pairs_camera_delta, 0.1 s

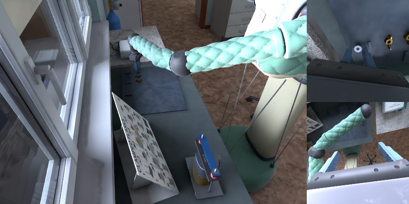R -25 -618 1038, 4 72 69, -16 -68 72, 110. L -109 -241 1486, 5 72 69, -37 66 -66, 28. Camera 882, -4 -72 -69

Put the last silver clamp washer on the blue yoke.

R: position x=+0 y=+0 z=+0 | L: position x=+1 y=+4 z=+3 rotation rx=+0.0 ry=-0.1 rz=+0.1
